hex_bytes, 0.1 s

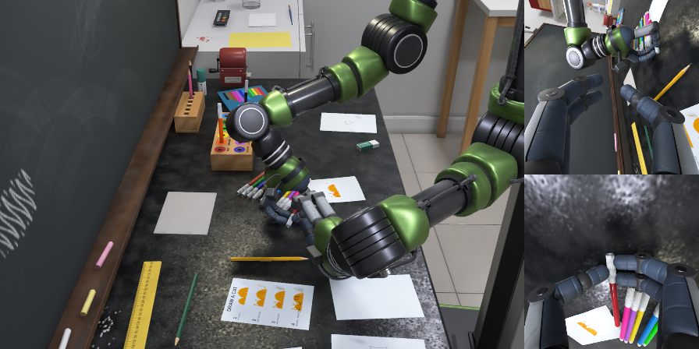R 49 734 967, 8 100 -4, -94 9 33, 5, tips 0 -11 129, 12 11 130, -12 11 130. L 62 577 781, -33 15 93, 12 99 -12, 22, tips 0 20 146, 12 -19 147, -12 -18 146. Base. Camera 734, -1 54 84, 100 2 0

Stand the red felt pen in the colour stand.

8097F6756793873852FE3800800800800800800800800800800800800800800800D40800800800800800800800800800800800800
